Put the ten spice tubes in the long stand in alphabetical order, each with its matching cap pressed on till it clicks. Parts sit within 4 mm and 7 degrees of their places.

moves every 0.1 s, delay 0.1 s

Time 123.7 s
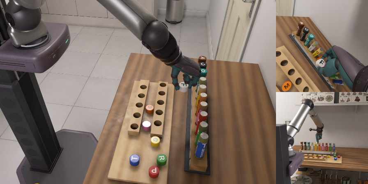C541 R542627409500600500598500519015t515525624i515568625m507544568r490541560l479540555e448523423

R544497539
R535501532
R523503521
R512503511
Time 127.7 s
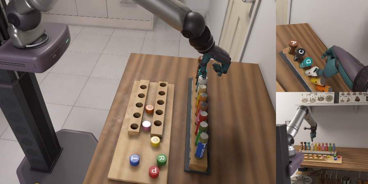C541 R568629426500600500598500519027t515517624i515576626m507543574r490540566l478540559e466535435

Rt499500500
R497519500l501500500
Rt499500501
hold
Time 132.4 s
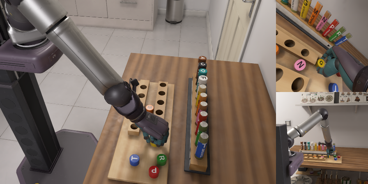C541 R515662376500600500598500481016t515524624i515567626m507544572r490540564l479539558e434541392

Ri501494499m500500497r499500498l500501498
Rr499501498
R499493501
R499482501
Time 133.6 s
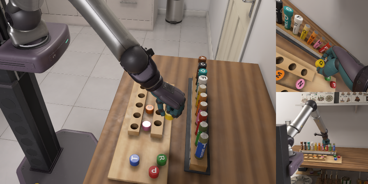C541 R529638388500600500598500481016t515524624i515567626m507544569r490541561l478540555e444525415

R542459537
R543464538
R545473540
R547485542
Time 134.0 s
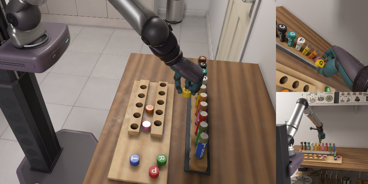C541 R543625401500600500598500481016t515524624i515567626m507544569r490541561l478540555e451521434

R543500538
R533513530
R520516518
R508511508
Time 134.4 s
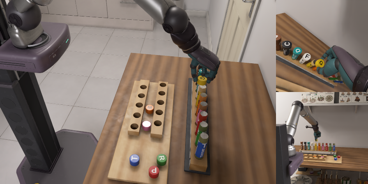C541 R557625413500600500598500481016t515524624i515567626m507544569r490541561l478540555e460525445

hold
hold
R499500500
hold
hold
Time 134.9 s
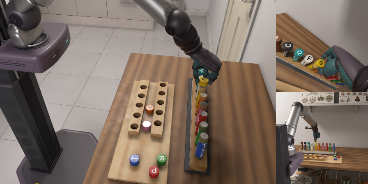C541 R558627414500600500598500481016t515524624i515567626m507544569r490541561l478540555e462527446

hold
hold
R498499499
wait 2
R499503498
R500507497
R500511498
R499512498
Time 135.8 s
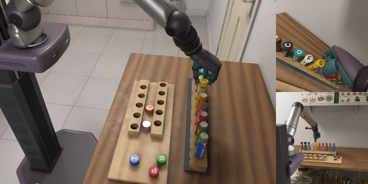C541 R558628414500600500598500481016t515524624i515567626m507544569r490541561l478540555e463528445

R499512500
R498512500
R499508500
hold
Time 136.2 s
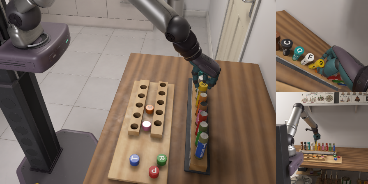C541 R558632413500600500598500481016t515524624i515567626m507544569r490541561l478540555e464530444

hold
hold
R499498500t501504500i501496499
R499497500t500501500i500499500
R499496500t500499500i500501500
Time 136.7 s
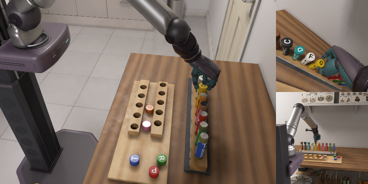C541 R558634413500600500598500481016t515524624i515567626m507544569r490541561l478540555e464530443

R499494500t500497500i500503500
R501488499t500495500i500505500
R504482499t500492500i500510500m500500502r500500502l500500502
R514484497t500496500i500507500m500500504r500499503
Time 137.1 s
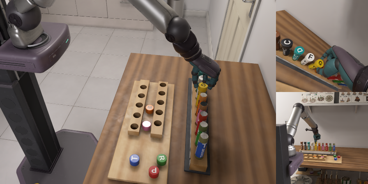C541 R558632413500600500598500481020t515521625i515570626m507544569r490541561l478540555e464529444

R522490496m499500505
R520498495500501500500r500500502l500500502
R512503497r500500502
R503509498m500500501
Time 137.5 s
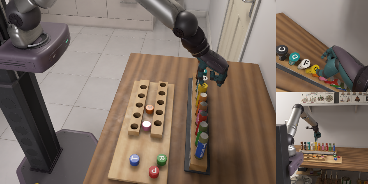C541 R564628412500600500598500481028t515517625i515576626m506543573r490540564l478540558e466532445

R498514500l501499501
R497517500
R496521501t500501500
R496522500
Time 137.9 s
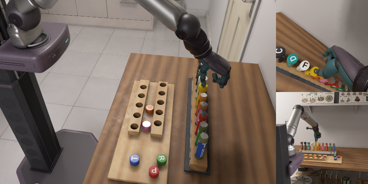C541 R565629412501600500598500480028t515517624i515577626m506543574r490540566l479539559e468534445

hold
hold
Rt501501501
hold
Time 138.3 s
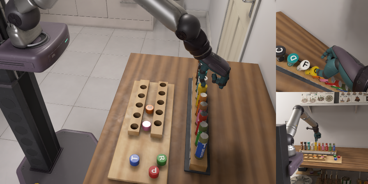C541 R565630412499600500598501480028t515517624i515577626m506543574r490540566l479539559e468535445

hold
R499506501
R499494500500498499500
R493485500500493498500t500500502
R483479499500486498500
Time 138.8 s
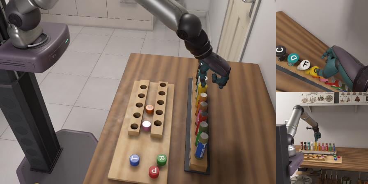C541 R565630412498600501598502481027t515518624i515577626m506543574r490540566l479539559e468535445

R471478498500481498500t499500500e472476473
R465483499500478499500t500500499e470478470
R463491499500477499500
R462497500500477499500
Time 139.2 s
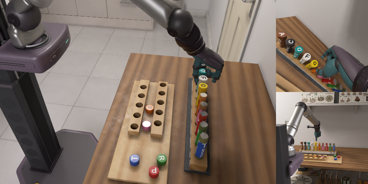C541 R557624412500600500600500502027t515518625i515577626m506543574r490540566l479539559e460527438

R461502500500477500500
R462506501500477500500
R463510502500477500500
R465514502500477500500
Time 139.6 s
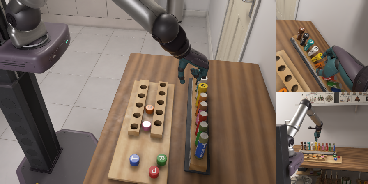C541 R544624412500600500596500529027t515518624i515577626m506543574r490540566l479539559e451523427

R466518502500477500500
R468521502501477500500
R469524503501477500500
R471525503501477500500
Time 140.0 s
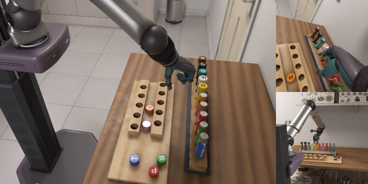C541 R533630412500600500585500553027t515518624i515577626m506543574r490540566l479539559e446524418

R472526504500477501500
R473526504500477501500
R473526504500477500500
R473527504500477500500e504515486
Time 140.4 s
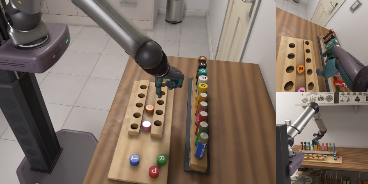C541 R524639413500600500568500574027t515518624i515577626m506543574r490540566l479539559e445529411

R473527504500477500500
R474528504500478500500
R477527503500479500500
R481525502500481500500
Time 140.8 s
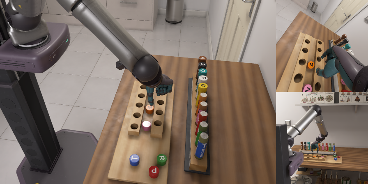C541 R515649415500600500546500589027t515518624i515577626m506543574r490540566l479539559e446534406

R488516502500487500500
R494508501
hold
hold
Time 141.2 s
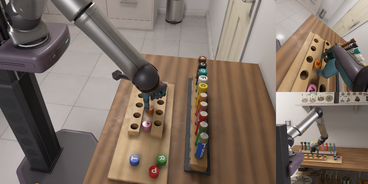C541 R512654415500600500533500594027t515518624i515577626m506543574r490540566l479539559e447539403

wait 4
R499500501
hold
hold
R500512501t500505500i500494500
R500523502
R499524501t500505500i500493500
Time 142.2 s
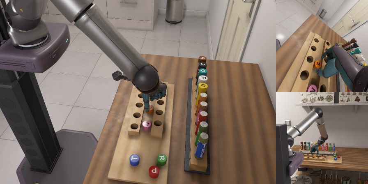C541 R512656415500600500533500594024t515520624i515574626m506543574r490540566l479539559e448539403

R499516501t500504500i500493500
R499506500500500500500t500504500i500493500
Rt500504500i500493500
Rt500502500i500496499
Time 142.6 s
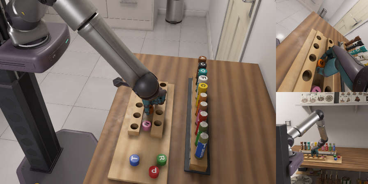C541 R512661415500600500533500594017t515524625i515567626m506543574r490540566l479539559e450544401

Rt500504499i500494498m500500498r500500498l500500498
Rm500500497r500500497
Rm500500497l500500497
Ri501496499m500500497r500500497
hold
R499493500
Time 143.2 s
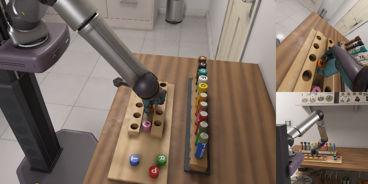C541 R512662415500600500533500594016t515523624i515566626m506544571r490540563l478539556e450544401

R499482501m500500498r500501499l501501499
R503470500500504500500
R509463498500511500500
R517460495500517500500
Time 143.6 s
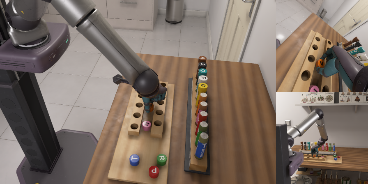C541 R512657415500600500533500594016t515524624i515566626m506544569r490541561l479540555e448541402

R524461493500521500500
R528462492500523500500
R530463491500524500500
R532463491500524500500
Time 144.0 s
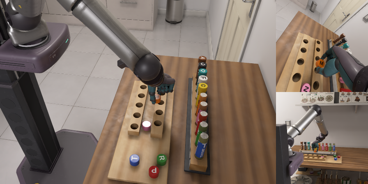C541 R519644413500600500553500585016t515524624i515566626m506544568r490541561l479540555e445533406

R532463490500524499500e503485521
R533465491500523499500
R534466490500523499500
R537469490500523500500
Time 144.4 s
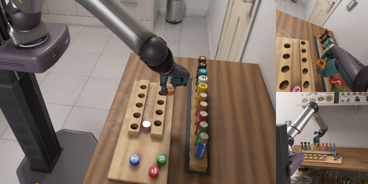C541 R530632410500600500574500567016t515524624i515566626m506544568r490541561l479540555e446528413

R539474489500524500500
R542482489499524500500
R544492489499524500500
R540503490499522499500
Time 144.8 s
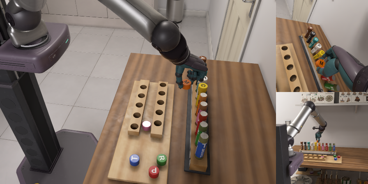C541 R543623406499600501590500544016t515524624i515566626m506544568r490541561l479540555e450527420

R532513492500520499500
R521515494500515499500
R510511497
hold
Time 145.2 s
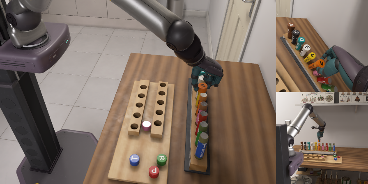C541 R555626403500600501598500522016t515524624i515566626m506544568r490541561l479540555e458532424

hold
hold
hold
hold
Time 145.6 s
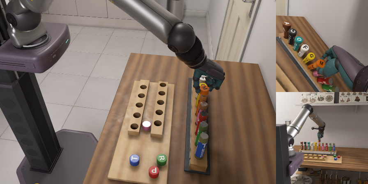C541 R556627403500600500598500519016t515524624i515566626m506544568r490541561l479540555e459532424

R500503500
R501508500
R501512500
R500513501
R499512501
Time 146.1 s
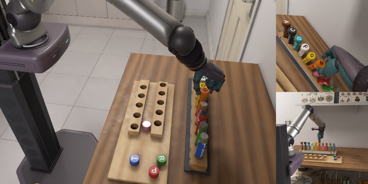C541 R557630403500600500598500519016t515524624i515566626m506544568r490541561l479540555e459534424

R499511501
R499507500
hold
hold
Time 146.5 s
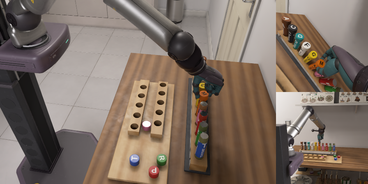C541 R557634403500600500598500519016t515524624i515566626m506544568r490541561l479540555e460536423

hold
Rt500502500i500498500
R499498500t500501500i500499500
R499496500t500498500i500502500
R499493500t500496500i500504500
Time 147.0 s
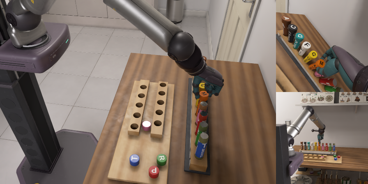C541 R557634403500600500598500519017t515523625i515567626m506544568r490541561l479540555e460536423

R501487501t500492500i500510500m500500502r500500501l500500501
R504482501t500494500r500500502l500500502
R514483502t500498500m500500504
R521489503i500501500m500500504r500500502l500500502
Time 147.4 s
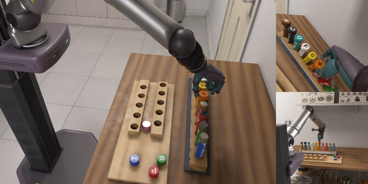C541 R557630403500600500598500519028t515517625i515575626m506544570r490541562l479540556e460534423

R520497503r500500502
R512504502m500500502r500500502
R503509501r500500502l500499501
R498514501
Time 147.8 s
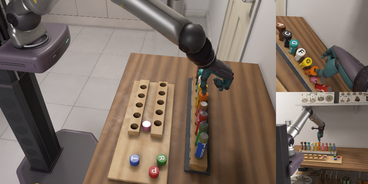C541 R564628404500600500598500519028t515517625i515576626m506544574r490541565l478540558e464538425

R497517501
R496521501l501500501
R497521501
hold
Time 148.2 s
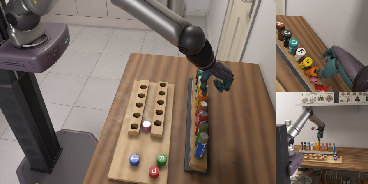C541 R564630404500600500598500519028t515517624i515576626m506543574r490541566l478539559e464539425

R497520501500500500500
Rt501500501
Rr500499500
Rt502500501
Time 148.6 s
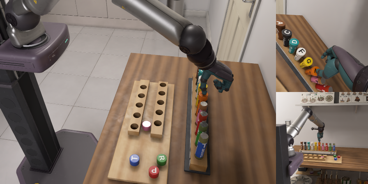C541 R564630404499600499598502518027t514517624i515576626m506543574r490541566l479539559e465539426

R498512500
R499500500
R494489498501496498500t503500502
R484480496501490498500
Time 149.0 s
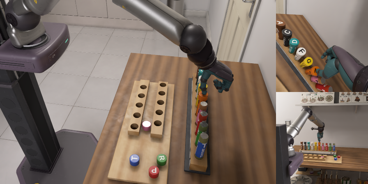C541 R563630404498600499598502519027t514518624i515576626m506543574r490540566l479539559e465539426

R469476492501484498500
R455480490501479498500t499500499e470479478
R448490489501477499500
R446501489500476500500
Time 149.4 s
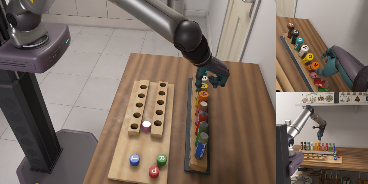C541 R556624402499600500594501533027t517518625i515576626m506543574r490540566l479539559e458534421

R447511490500476500500
R448520491500476500500
R451526493501476500500
R454532494501476500500
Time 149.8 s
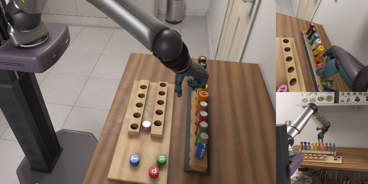C541 R538626398500600499582500558027t516517624i515576626m506543574r490540566l479539559e449530413

R456535495501475501500
R457538495500475501500
R458538496500476501500
R459539496500476500500
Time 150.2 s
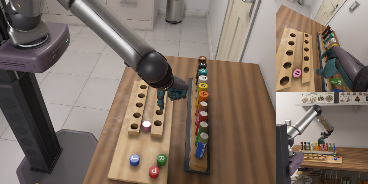C541 R524638396500600500562500578027t515517624i515576626m506543574r490540566l479539559e445535405

R462537496500478500500
R469533496500480500500
R478525498500485500500
R488515499
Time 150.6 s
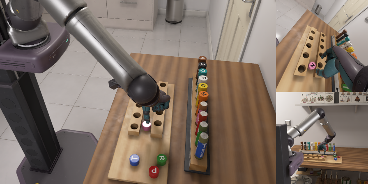C541 R511650395500600500540500592027t515517624i515576626m506543574r490540566l479539559e444541398

hold
hold
hold
R499512501t500505500i500493499
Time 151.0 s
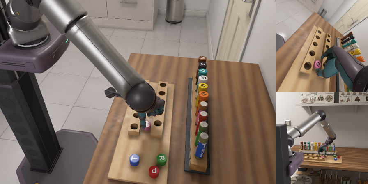C541 R508654394500600500533500595027t515517624i515576626m506543574r490540566l479539559e444544397

R499523501
R499525501i500494500
R500516501t500504500i500496500
Rt499504500i499496500
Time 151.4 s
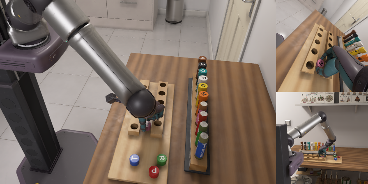C541 R508661394500600500533500594020t516522624i515570625m506543574r490540566l479539559e446547395

Rt499504500i499495500
Rt499500500i500499500
Rt501504499i501496499m500500499r500500499l500500499
R499500500m500500497r500500497l500500498
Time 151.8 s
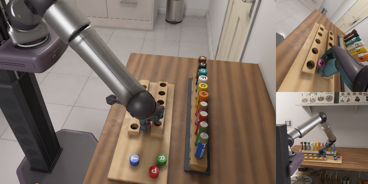C541 R508661394500600500533500594017t515524625i515568626m506543574r490540566l479539559e446548395

Rt501506499i500495499l500500497
Ri500495499m500500497r500500497
Rm500500497r500501498l500500498
R499493501r500501498l500501498
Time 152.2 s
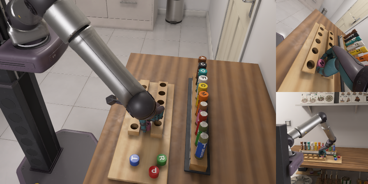C541 R508662394500600500533500594016t515525624i515567625m506544571r490540563l479539557e446549395

R499482501
R503470501500504500500e496481510
R509463500500511500500e495476513
R518460500500517500500
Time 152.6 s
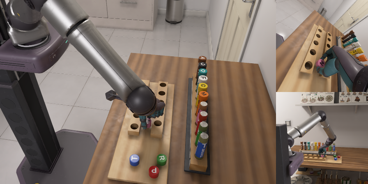C541 R509656394500600500535500594016t515525624i515567625m507544569r490541561l479540555e445545396

R525460499500521500500
R529461499500523500500
R531463499500524500500
R532463499500524500500
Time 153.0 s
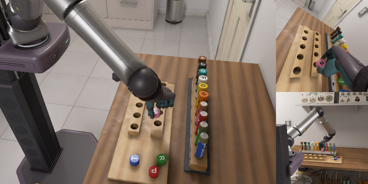C541 R517643394500600500556500583016t515525624i515567625m507544569r490541561l479540555e444537401

R533464499500524500500
R535465499500523499500
R536467499500523499500
R538470499500523499500
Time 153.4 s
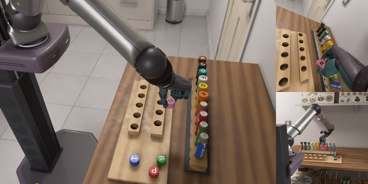C541 R529631393500600500576500564016t515525624i515567625m507544569r490541561l479540555e445532407

R540474498500524500500
R543482499500524500500
R545491498499523500500
R542503499499522499500
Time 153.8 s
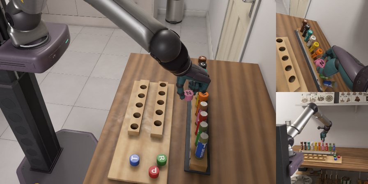C541 R542623392499600501591500541016t515525624i515567625m507544569r490541561l479540555e449530414

R534513499499520499500
R522515500500515499500
R511510500
hold
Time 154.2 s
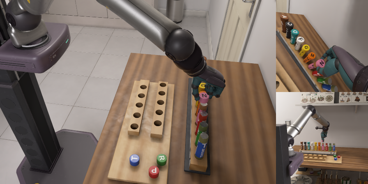C541 R554627392500600500598500521016t515525624i515567625m507544569r490541561l479540555e457534418

R500501500499501500500
hold
R499500501
hold
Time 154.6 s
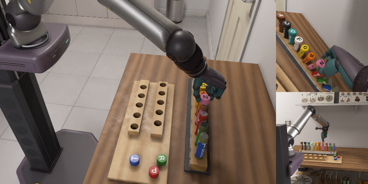C541 R554627392500600500598500519016t515525624i515567625m507544569r490541561l479540555e458535419

hold
R499503500t499505499
R499508501
R499512501
R499513501
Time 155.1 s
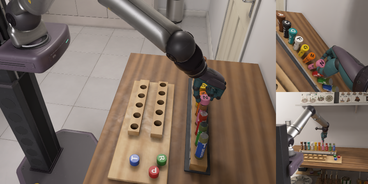C541 R554628392500600499598500519016t515525624i515567625m507544569r490541561l479540555e458535419

R499512500
R499511500
R499507500
hold
